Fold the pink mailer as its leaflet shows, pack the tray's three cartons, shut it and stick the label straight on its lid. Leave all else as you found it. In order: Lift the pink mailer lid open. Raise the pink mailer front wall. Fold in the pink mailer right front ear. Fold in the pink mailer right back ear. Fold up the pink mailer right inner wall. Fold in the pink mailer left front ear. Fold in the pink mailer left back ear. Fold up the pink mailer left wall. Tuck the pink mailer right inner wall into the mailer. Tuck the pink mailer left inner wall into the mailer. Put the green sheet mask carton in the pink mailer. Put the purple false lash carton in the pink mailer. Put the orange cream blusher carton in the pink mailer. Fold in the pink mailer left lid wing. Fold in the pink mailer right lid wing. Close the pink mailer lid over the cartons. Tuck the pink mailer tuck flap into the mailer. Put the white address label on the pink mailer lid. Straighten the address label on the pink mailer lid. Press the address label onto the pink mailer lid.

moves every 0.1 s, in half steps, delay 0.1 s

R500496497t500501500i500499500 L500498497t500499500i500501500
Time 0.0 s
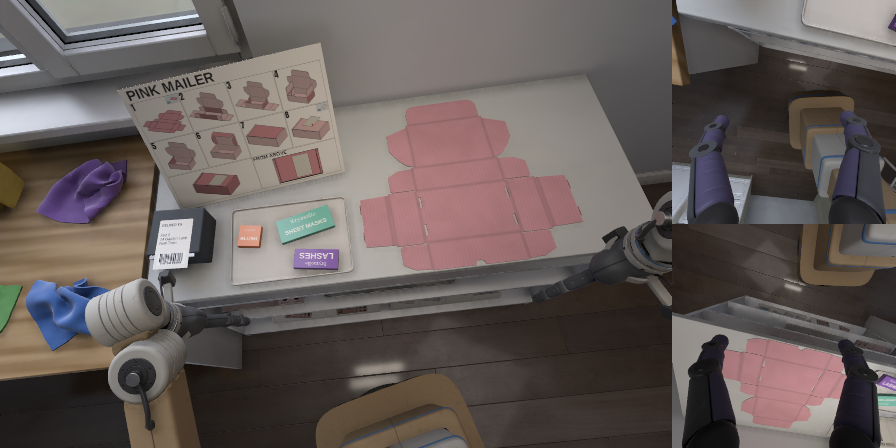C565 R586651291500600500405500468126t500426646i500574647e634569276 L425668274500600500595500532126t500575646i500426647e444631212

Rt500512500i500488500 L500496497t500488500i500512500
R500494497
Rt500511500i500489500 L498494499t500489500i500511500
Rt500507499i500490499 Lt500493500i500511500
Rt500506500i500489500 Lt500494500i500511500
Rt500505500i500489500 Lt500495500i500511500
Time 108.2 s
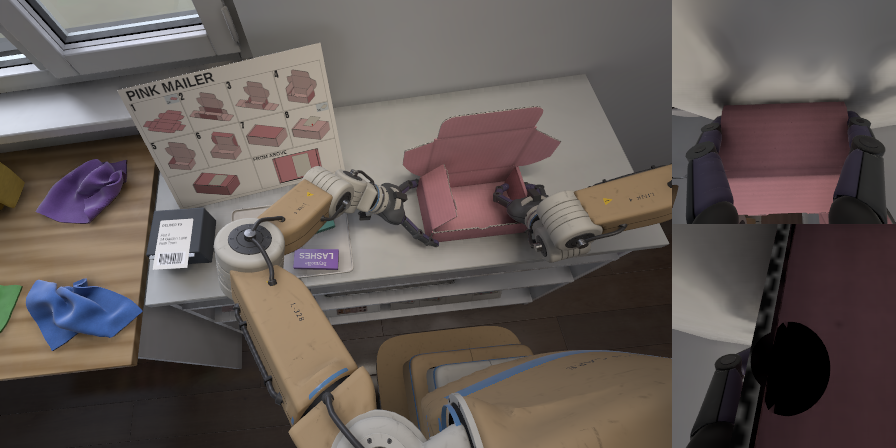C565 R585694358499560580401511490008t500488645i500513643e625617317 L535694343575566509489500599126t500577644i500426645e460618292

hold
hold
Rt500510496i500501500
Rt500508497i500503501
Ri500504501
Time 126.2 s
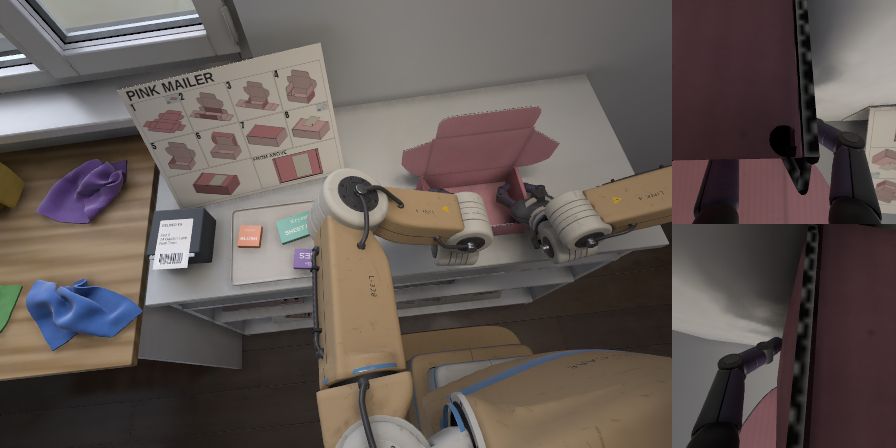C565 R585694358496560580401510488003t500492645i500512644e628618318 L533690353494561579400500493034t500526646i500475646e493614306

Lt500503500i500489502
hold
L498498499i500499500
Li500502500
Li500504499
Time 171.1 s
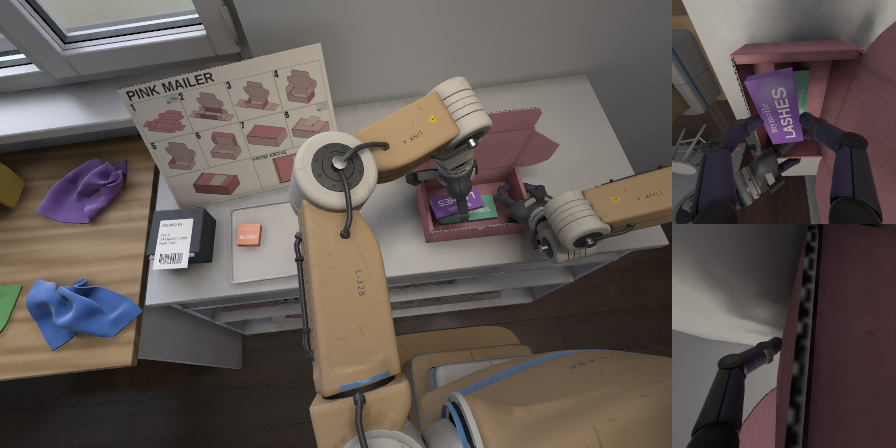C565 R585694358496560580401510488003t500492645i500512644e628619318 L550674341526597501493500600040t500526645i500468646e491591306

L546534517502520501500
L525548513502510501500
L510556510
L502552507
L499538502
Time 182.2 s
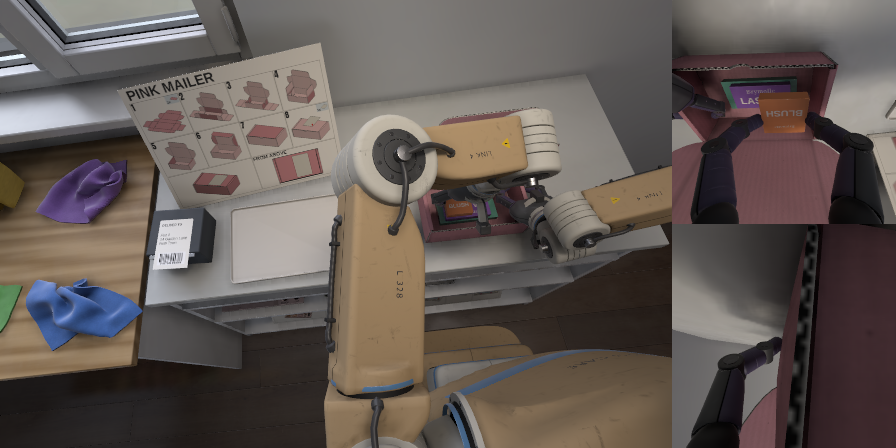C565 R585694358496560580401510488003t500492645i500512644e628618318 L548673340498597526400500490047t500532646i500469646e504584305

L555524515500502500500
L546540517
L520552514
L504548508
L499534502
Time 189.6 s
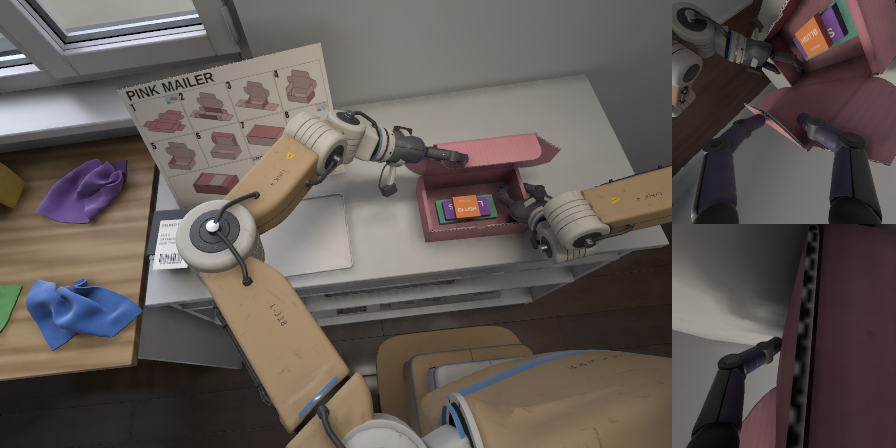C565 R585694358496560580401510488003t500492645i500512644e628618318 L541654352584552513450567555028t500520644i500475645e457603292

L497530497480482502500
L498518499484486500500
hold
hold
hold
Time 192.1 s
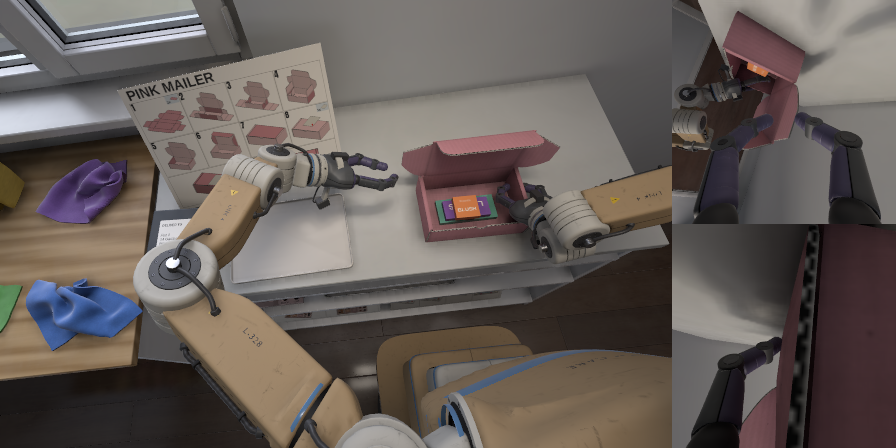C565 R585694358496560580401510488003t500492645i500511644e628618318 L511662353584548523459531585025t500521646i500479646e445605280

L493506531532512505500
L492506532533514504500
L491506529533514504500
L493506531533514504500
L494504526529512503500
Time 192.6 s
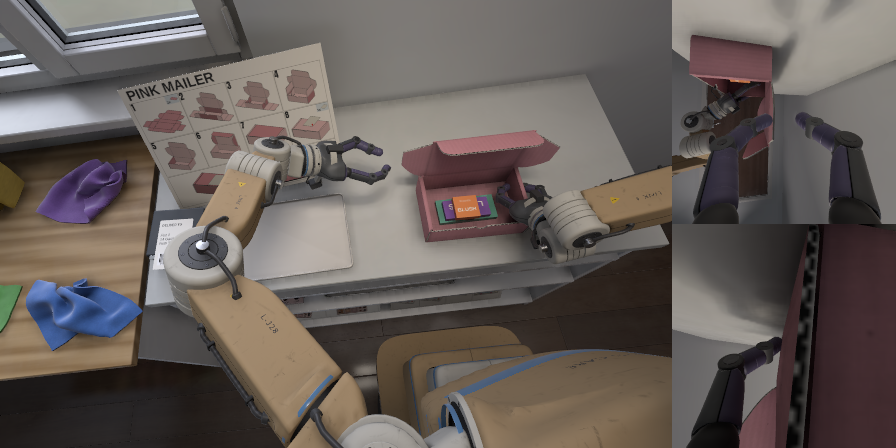C565 R585694358496560580401510488003t500492645i500511644e628618318 L508664362586544526471502596027t500522646i500478646e450608285

L497502513517506501500
hold
hold
L525486482491496498500t500499500i500501500
L547476468485494496500t500497500i500504500
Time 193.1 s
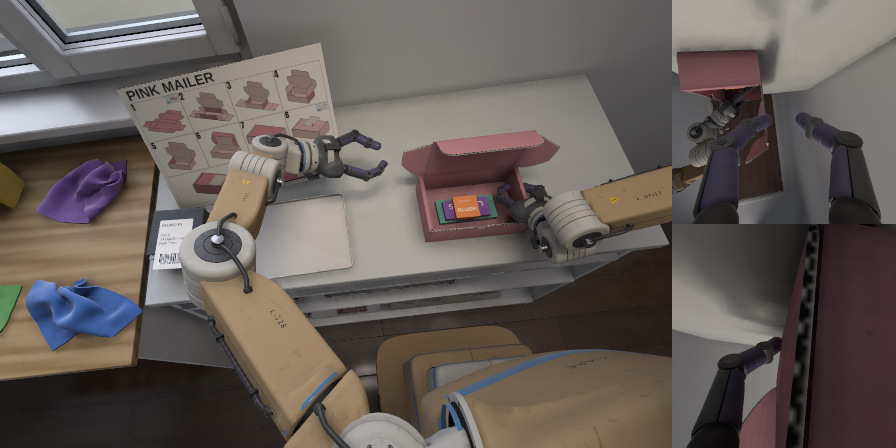C565 R585694358496560580401510488003t500492645i500511644e628618318 L508665364587542526474493596027t500522646i500478646e453611288

L548478473490496497500t500495498i500506498
L547488484496502499500t500498500i500503500
L545492496t500494498i500507498
L541496500500504500500t500501501i500498501
L524498499t500496499i500505499
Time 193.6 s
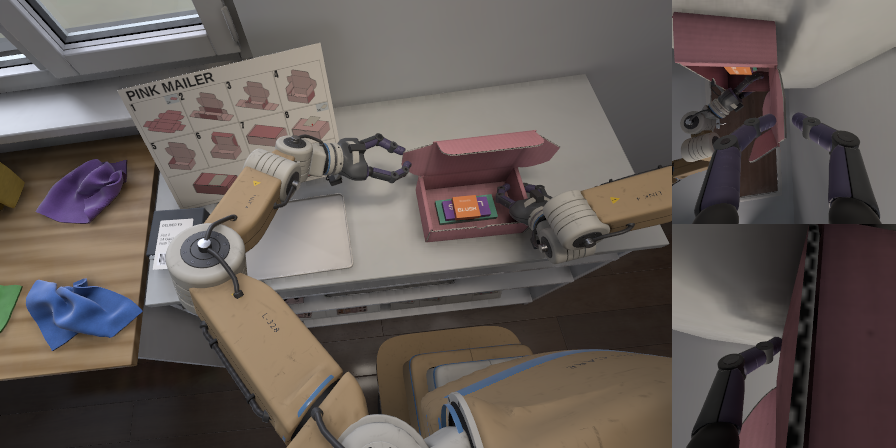C565 R585694358496560580401510488003t500492645i500512644e628618318 L521661360587542524473499596015t500516645i500484645e451608286

L511498499500502500500t500503501i500497501
Li500498501
Lt500497501i500502501
hold
hold
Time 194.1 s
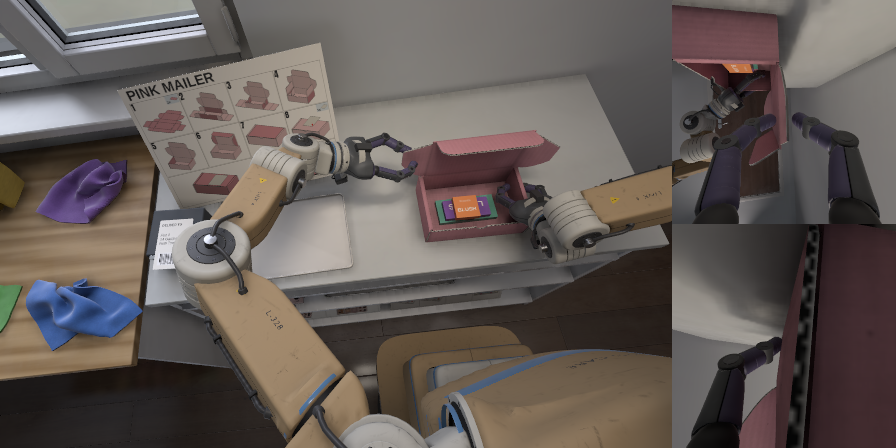C565 R585694358496560580401510488003t500492645i500511644e628618318 L523662360588542523475499597015t500516646i500484646e452609287

Lt500495500i500505500
Lt500495500i500505500
Lt500495500
Lt500495500i500505500
Lt500495500i500505500
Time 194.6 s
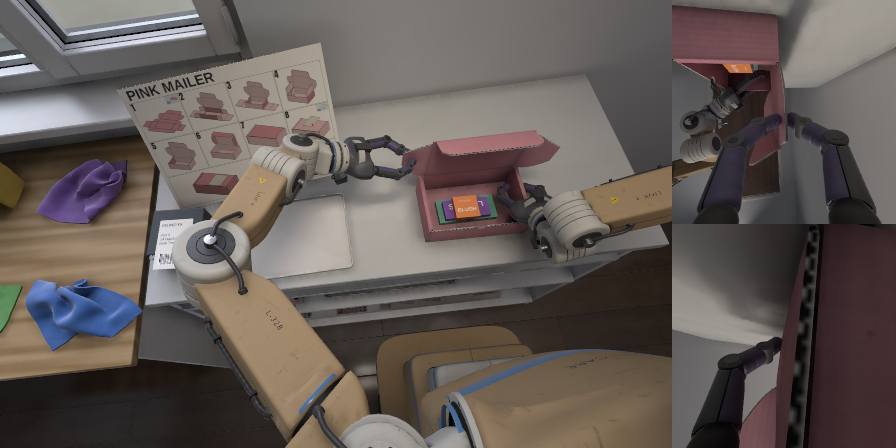C565 R585694358496560580401510488003t500492645i500511644e628618318 L523662360588542523475499597002t500509646i500490647e452609287

Lt500497498i500504498
Lt500491495i500513493
Lt500485491i500522487
Lt500483491i500524486
hold
hold
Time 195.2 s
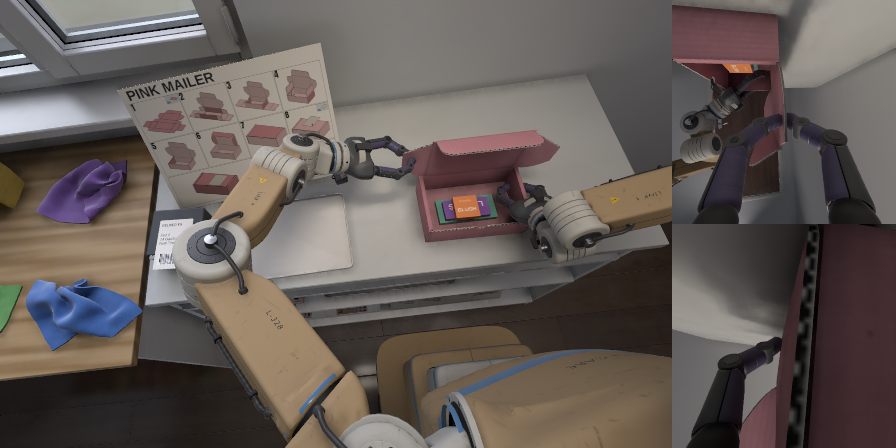C565 R585694358496560580401510488003t500492645i500512644e628618318 L523662360588542523475499597000t500506645i500493646e452609287

L501496493500486500500
L503496487500470500500e464498462
L504496483500464500500
L504496483500466500500
L507496482500466500500
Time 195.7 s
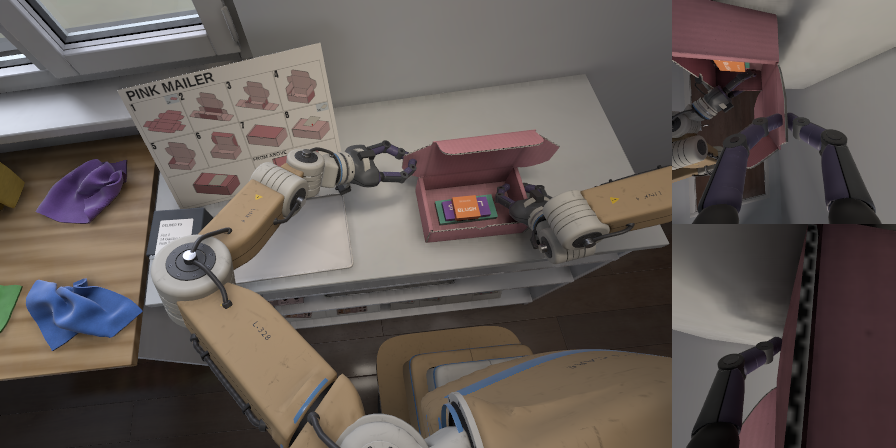C565 R585694358496560580401510488003t500492645i500512644e628618318 L523662358582542538458499591000t500506645i500493646e446608281

L510496482501464498500
L512496482501464498500
L514498480500466500500
L517498480500468500500
L522498479500472500500
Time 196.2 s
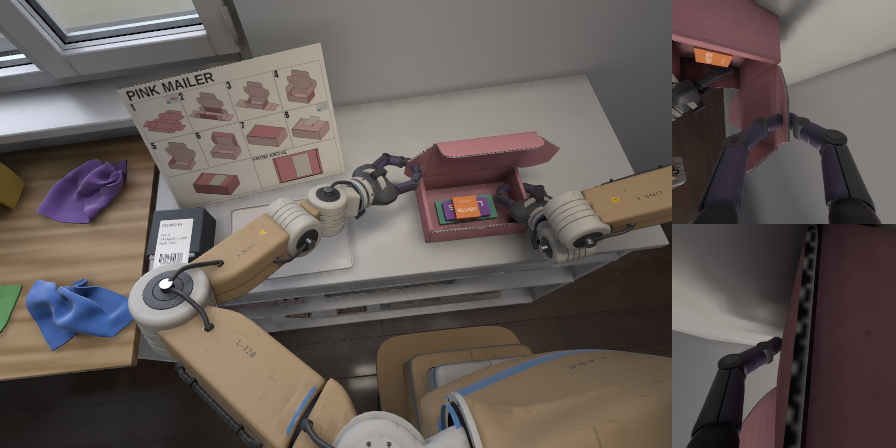C565 R585694358496560580401510488003t500492645i500512644e628618318 L524662355566542562432499573000t500507646i500493645e441611274

L527498480500480500500i500522488
L528498482500490500500
L523500488500496500500
hold
hold
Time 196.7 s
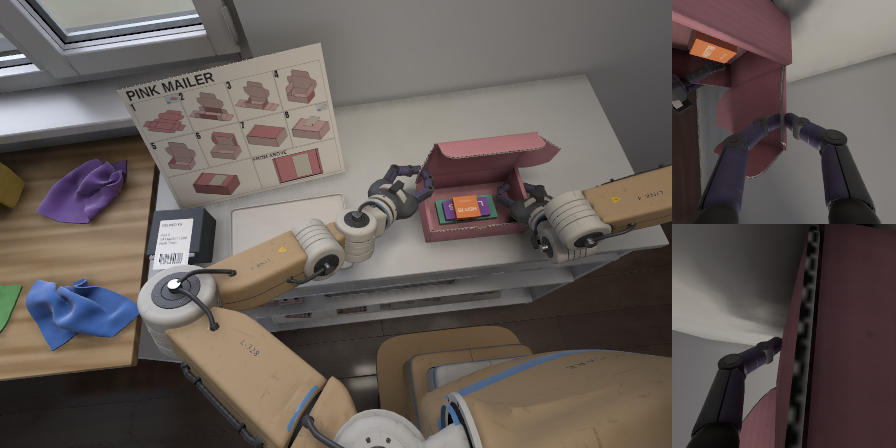C565 R585694358496560580401510488003t500492645i500512644e628618318 L528662350554542573420499560000t500506645i500493646e442614274

hold
L496500507500518500500t500492497i500512495
L483500514500534500500t500501500i500501500e494476498
L474498515500538500500t500502500i500498500
L473498511500538500500t500500499i500500499
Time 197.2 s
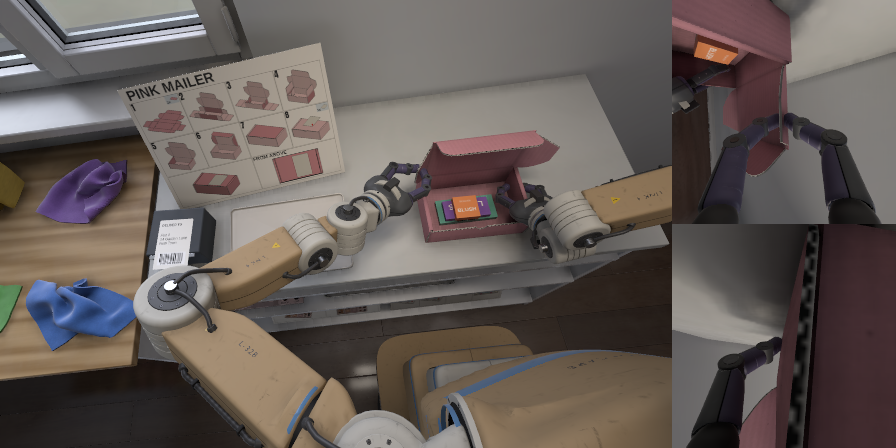C565 R585694358496560580401510488003t500492645i500512644e628618318 L527662352562542566427499569000t500507646i500492646e441612274

L469494503500538500500t500501499i500498499
L465490495500538503500t500503500i500496500
L465488492499538502500t500513500i500488500
L470486499500538500500t500508501i500492501
L472484537503536503500t500509501i500492501
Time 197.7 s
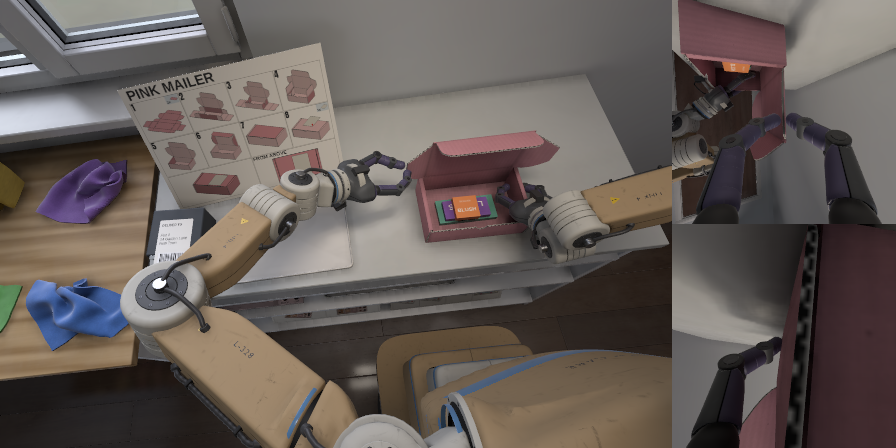C565 R585694358496560580401510488003t500492645i500512644e628618318 L518661352581542540456499590009t500512645i500487646e441608274

L477482575506532502500
L500482575506524502500t500504500i500497500
L522486555505514504500
L535492521503506503500
L540496492
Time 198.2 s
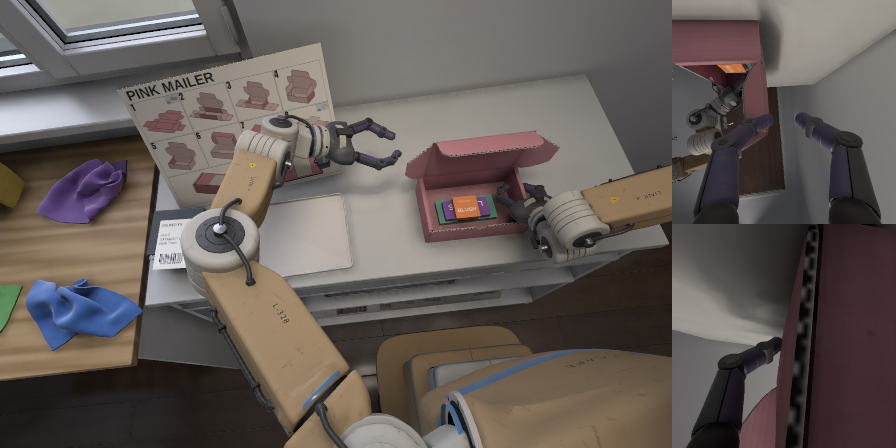C565 R585694358496560580401510488003t500492645i500512644e628618318 L515657366588542520480495598026t500522646i500479647e457607291

L534500468
L528500456
L532502454
L538504464
L546508476
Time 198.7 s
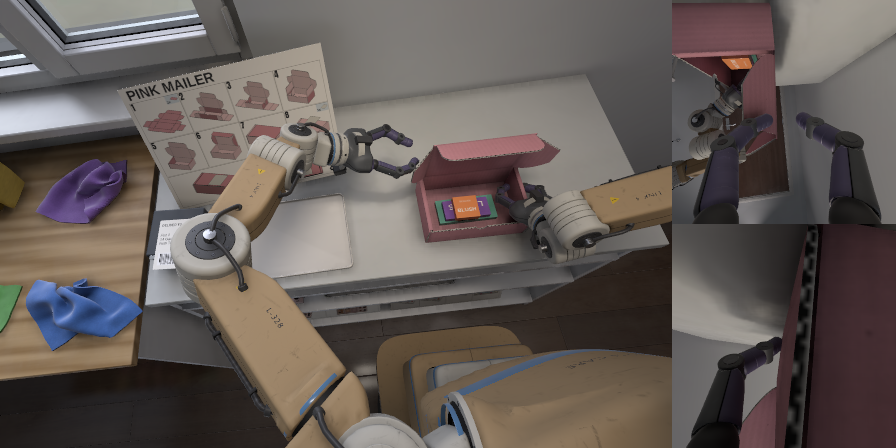C565 R585694358496560580401510488003t500492645i500512644e628618318 L525658358588542520480494598026t500522646i500479646e452606287

L550508492i500498501
L552506509i500496502
L546504523t500495500i500501502
L530500520501504498500
L514498509501508498500t500495500i500499500
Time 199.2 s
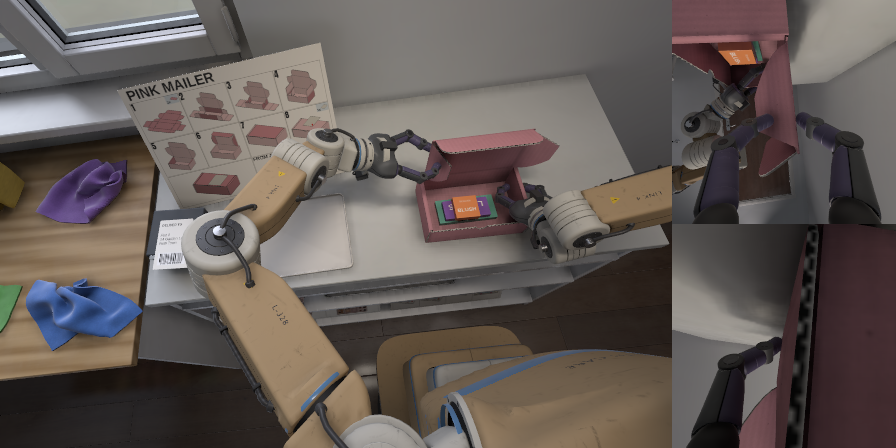C565 R585694358496560580401510488003t500492645i500512644e628618318 L535660359588543520481495598025t500522646i500480646e456608291

Lt500495500i500499500
Lt500496498i500508497
Lt500495498i500511497
Li500512497
Lt500494498
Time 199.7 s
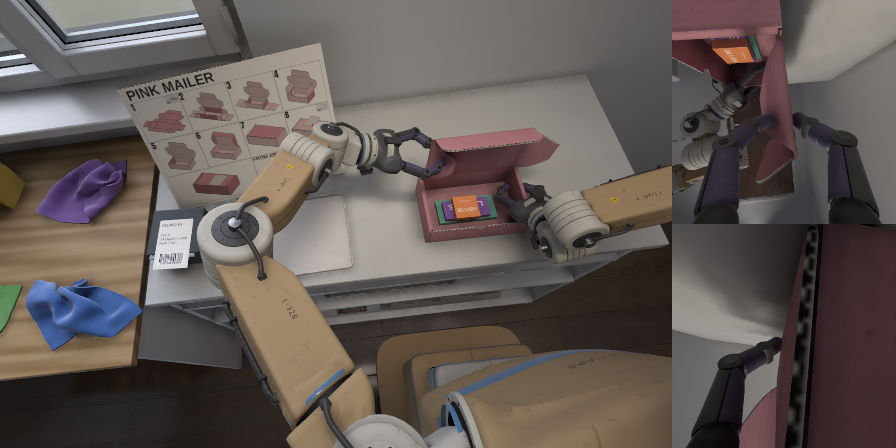C565 R585694358496560580401510488003t500492645i500512644e628618318 L537660360589542516484494599016t500516645i500483646e459609293

Lt500493497i500508497
Lt500492497i500509497
Lt500492497i500510497
Lt500492497i500511496
Lt500492497i500511496
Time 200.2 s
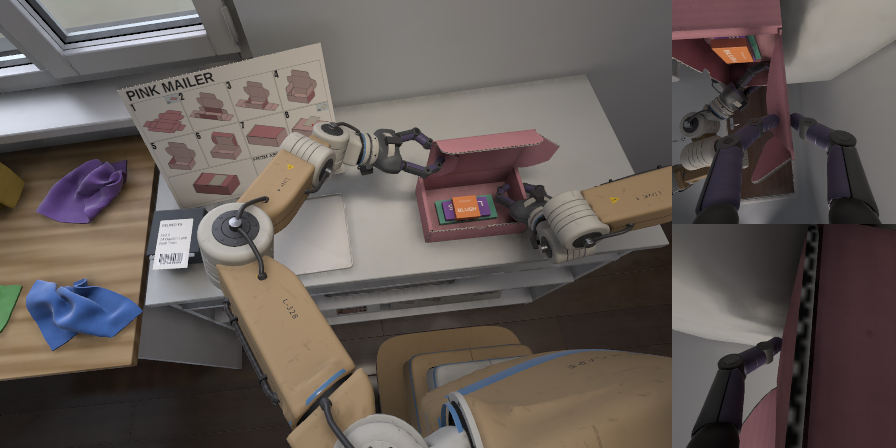C565 R585694358496560580401510488003t500492645i500512644e628618318 L537660360589542516484494599008t500513644i500488645e459609293

Lt500491496i500512495
L501498496t500490496i500513495
L502498491t500493498i500509497
Lt500492497i500511495
Li500509496
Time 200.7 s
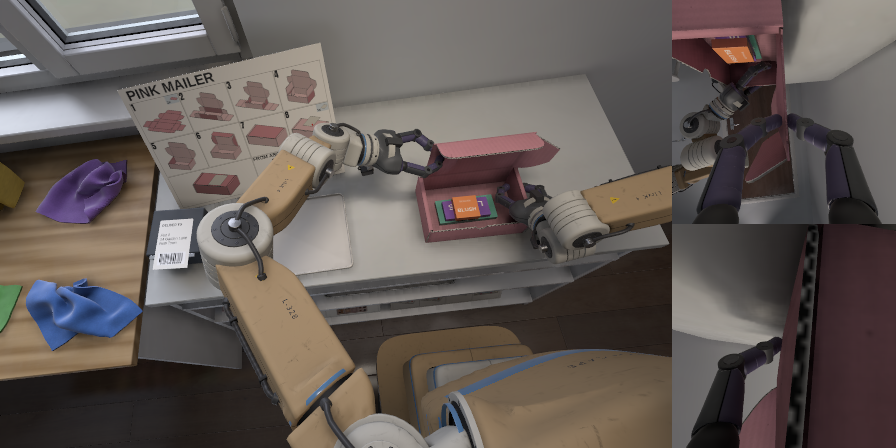C565 R585694358496560580401510488003t500492645i500512644e628618318 L537660359589542517484494599001t500509644i500491644e459609293

L501498496t500493498i500509497
hold
hold
Lt500492497i500511496
hold
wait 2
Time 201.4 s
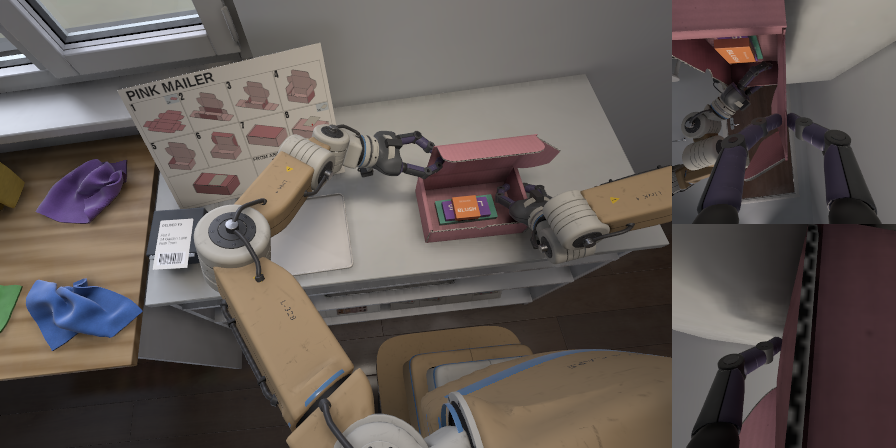C565 R585694358496560580401510488003t500492645i500512644e628618318 L537660359589542517484494599001t500509645i500491646e458609292

hold
L503500500
L503504500
L503506497t500491496i500513494
L503508497t500489495i500516492
Lt500487493i500519490
L501510498t500485492i500522488
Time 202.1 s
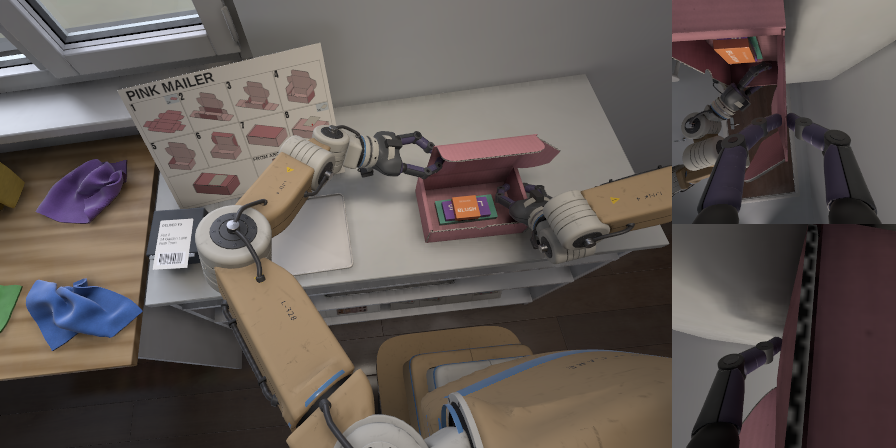C565 R585694358496560580401510488003t500492645i500512644e628618318 L537660359590541517484494599000t500508645i500492645e458609292

Lt500483491i500525486
Lt500481490i500527484
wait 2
R503502497t500511495i500485494
R503494497t500501500i500498500 L503510497
R500494497t500498500i500502500
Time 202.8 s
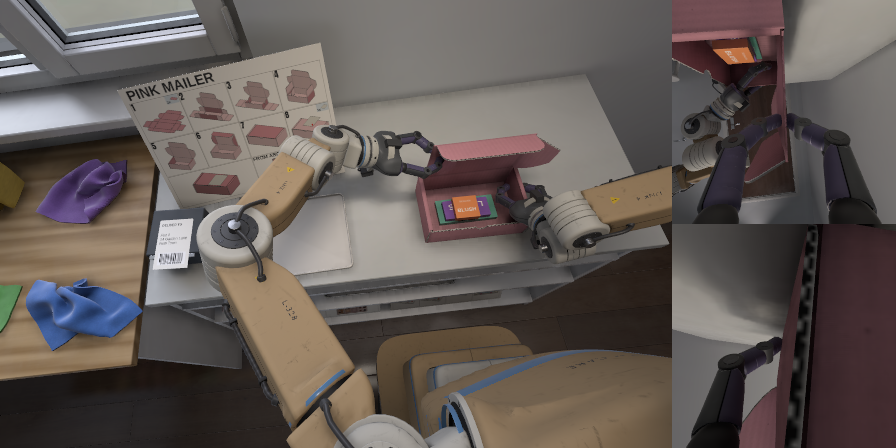C565 R585693358496560580401510488004t500492645i500512645e628618318 L537660359590541517485494599000t500508644i500492645e459609292

Rt500496500i500503500
R501496498t500491500i500506500
R503494497502502501500t500495500i500503501
R501480486492504509500t500490500i500508501e503480503
R502460476483506514500i500505501e507450511
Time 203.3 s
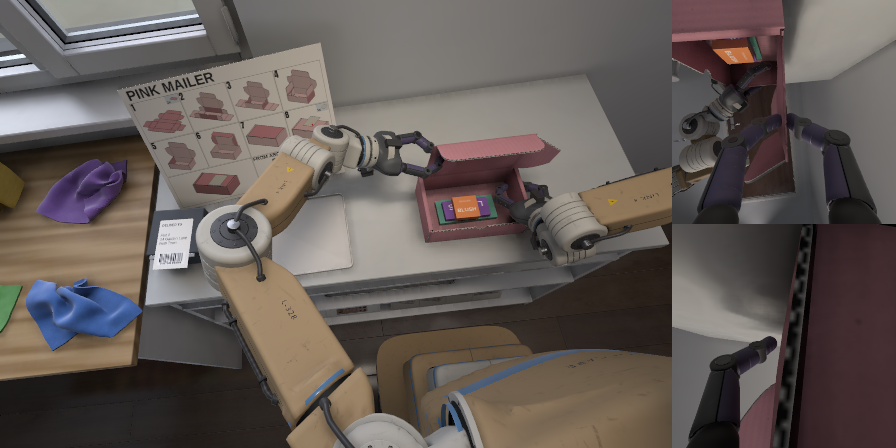C565 R585691356496560580401507489019t500482646i500518646e628618318 L537660359590541517485494599000t500508644i500492645e458609292

R504450470475506511500t500494500e509426515
R504446470472504506500i500502501e510416510
R506446471469502500500e516414506
R506448474468502497500e520422501
R503448477467502496500e521422497
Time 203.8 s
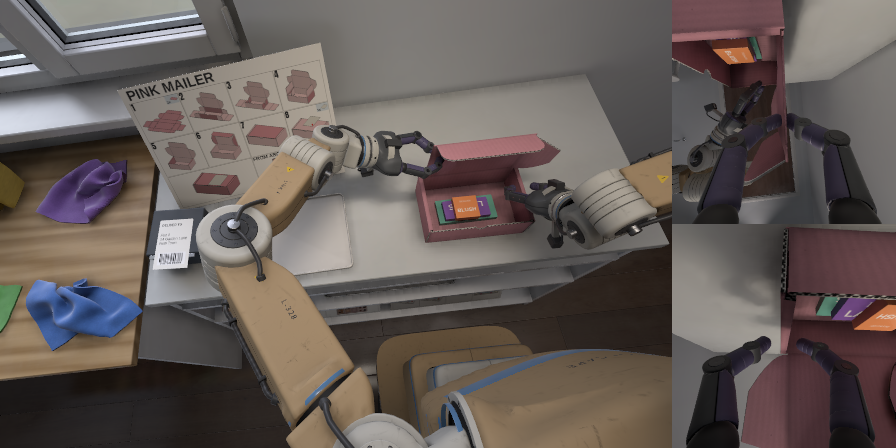C565 R585680349494576565400500492029t500477646i500523647e630601320 L537660359590541517485494599000t500508644i500492645e459609292

R504452483468498497500i500499499e525430495
R521464487483484502500t500503499i500494498e558444496 L501512496
R541476487499472507500t500499500i500499500e593464497
R553484486507466511500t500503499i500495499e619494494 L501510496
R553482489510466513500t500505499i500492498e635518487
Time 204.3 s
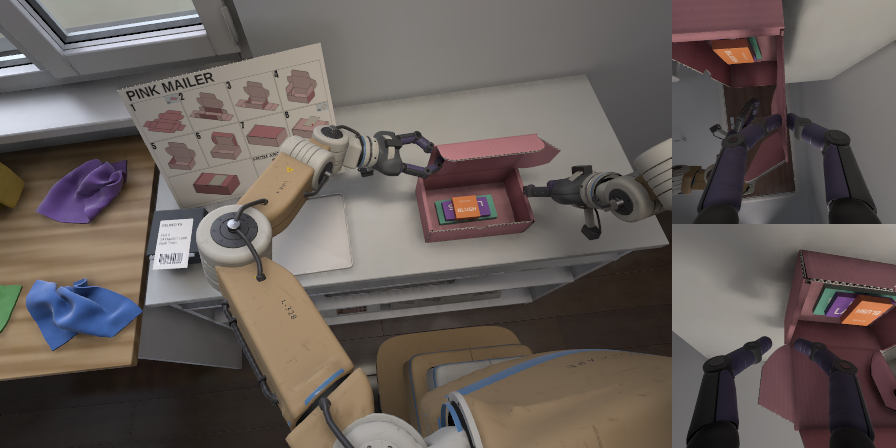C565 R592671345483583553403496475026t500477645i500520646e649585319 L537660359590541517485494599000t500508644i500492645e458609292

R549484494510466513500t500508498i500489496
R545486498511464512500t500499501i500504501 L501510496
R536490509511464512500
R528492520511466512500
R522494526510466513500 L501510496499500502500
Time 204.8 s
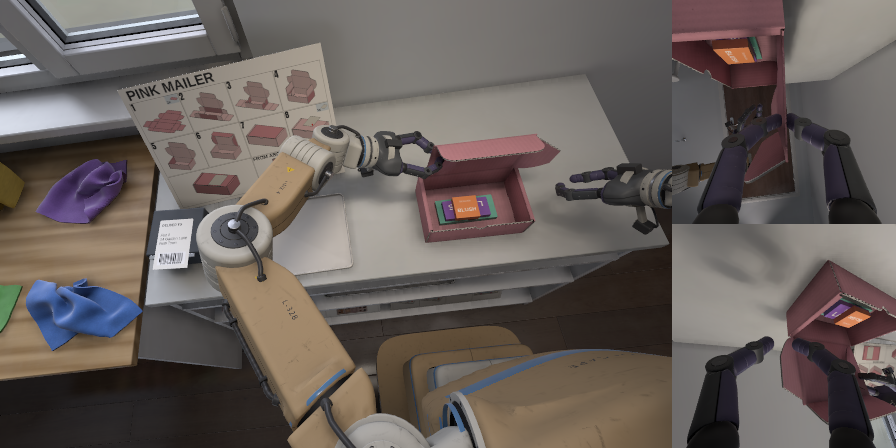C565 R602668346460576552415491448023t500479645i500519646e678593310 L537660359590541517484494599000t500508644i500492645e458609292

R521494528510464513500
R523494529513464513500
R523494529513466513500
R521496531513464513500
R521494531511464512500
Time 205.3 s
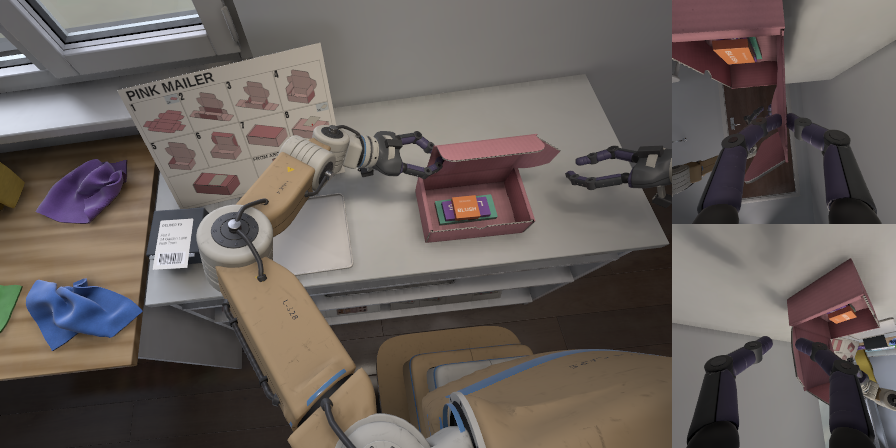C565 R607666354438566542437489423026t500478646i500521646e696602297 L537660359590541517485493599000t500508644i500492645e458609292

R521494531511466512500
R517494530511466512500
R501488530511466512500
R486480533511466512500
R480476533511466512500
